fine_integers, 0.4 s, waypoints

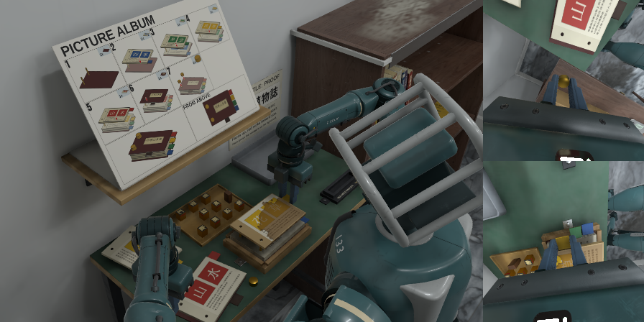R 365 -208 81, -1 -1 -100, -99 17 1, 24. L 398 251 106, -1 0 -100, -99 -14 1, 21. Base. Camera -76 708 970, 43 -67 -61, -84 -54 0
36515,-20756,8092,20190,-23909,21,2426,39777,25147,10552,23656,-20597,-198,2068,0,0,0

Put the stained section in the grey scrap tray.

43467,-34639,7932,20732,-23872,-181,28,39770,25148,10564,23656,-20597,-198,0,3,5,1
